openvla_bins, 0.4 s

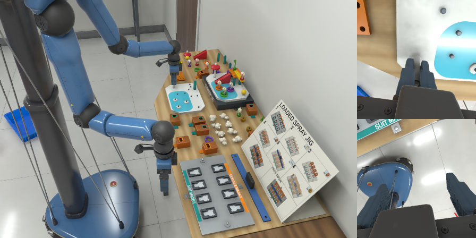R -51 213 1177, -1 77 64, 3 64 -76, 94. L -27 -216 1862, -1 76 64, 9 64 -76, 11. Base. Camera 1894, 1 -76 -64

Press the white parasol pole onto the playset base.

128 128 128 128 128 128 255 128 134 133 128 128 128 0 128 128 128
